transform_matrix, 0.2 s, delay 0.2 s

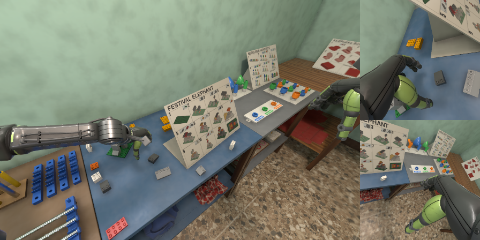R 451 -308 356, -1 0 -100, 100 1 -1, 96, tips 15 -12 123, 21 106 124, 4 106 125, -13 107 122, -28 104 102. L 473 236 99, 1 1 -100, -99 14 0, 80, tips 15 1 124, 24 -94 126, 7 -94 125, -10 -40 66, -21 -39 60. Base. Camera 106 14 596, 75 13 -65, 17 -99 0
right matrix: -0.007 1.000 -0.006 0.451 1.000 0.007 -0.002 -0.308 -0.002 -0.006 -1.000 0.356; gripper: 0.096; thumb: 0.015 -0.012 0.123; index: 0.021 0.106 0.124; middle: 0.004 0.106 0.125; ring: -0.013 0.107 0.122; little: -0.028 0.104 0.102
left matrix: -0.142 -0.990 0.005 0.473 -0.990 0.142 0.007 0.236 -0.007 -0.004 -1.000 0.099; gripper: 0.080; thumb: 0.015 0.001 0.124; index: 0.024 -0.094 0.126; middle: 0.007 -0.094 0.125; ring: -0.010 -0.040 0.066; little: -0.021 -0.039 0.060
base: 0.000 0.000 0.000

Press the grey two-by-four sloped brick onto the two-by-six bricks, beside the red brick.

right matrix: -0.007 1.000 -0.007 0.451 1.000 0.007 -0.003 -0.308 -0.002 -0.007 -1.000 0.356
left matrix: -0.430 -0.903 0.006 0.456 -0.903 0.430 0.007 0.202 -0.009 -0.003 -1.000 0.095; gripper: 0.079; index: 0.023 -0.095 0.125; middle: 0.006 -0.094 0.125
